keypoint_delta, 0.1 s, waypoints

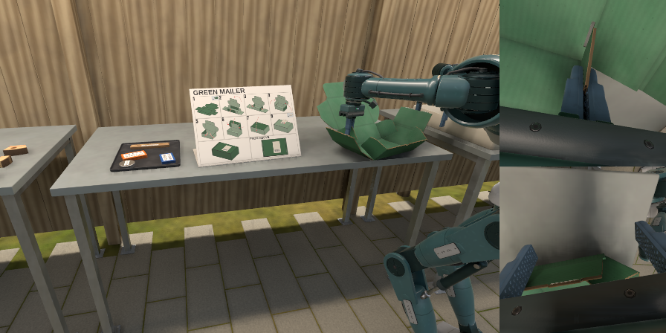R 795 358 1282, -1 100 1, 48 1 -88, 109. L 434 404 1242, -4 100 -7, -82 -7 -57, 3. Base. Camera 475, 0 42 91, 100 -1 0

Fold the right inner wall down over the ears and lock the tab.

R495501498502500500499500498 L511504496488498501493500510 B500500500
